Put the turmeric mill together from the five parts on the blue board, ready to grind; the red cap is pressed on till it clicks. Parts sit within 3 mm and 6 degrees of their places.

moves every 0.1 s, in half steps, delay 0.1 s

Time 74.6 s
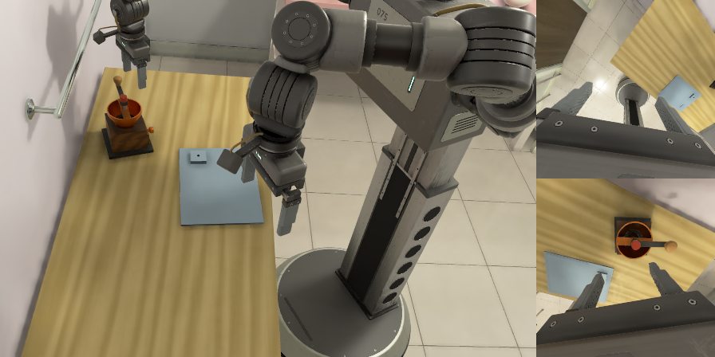C545 R430732569500600500441500581080e476641602 L515659396500600500452500588110e578584400

hold
hold
hold
hold
hold
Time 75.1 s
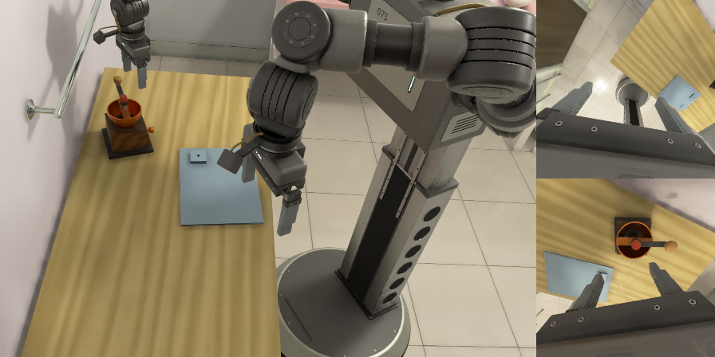C545 R430732569500600500441500581080e476641602 L515659396500600500452500588110e578584400

done
